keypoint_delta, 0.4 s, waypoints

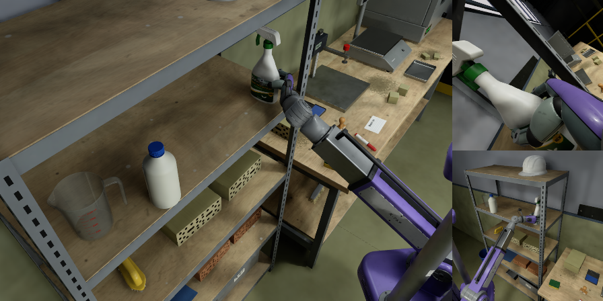R 138 732 1093, -76 9 64, 65 0 76, 54, tips 17 10 123, 21 79 123, 4 79 123, -13 79 119, -28 79 107. Camera 1300, 0 71 70, 100 1 0

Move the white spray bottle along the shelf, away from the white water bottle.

R500500501487500483514500515t498492499i500515499m500515500r500515500l500512496
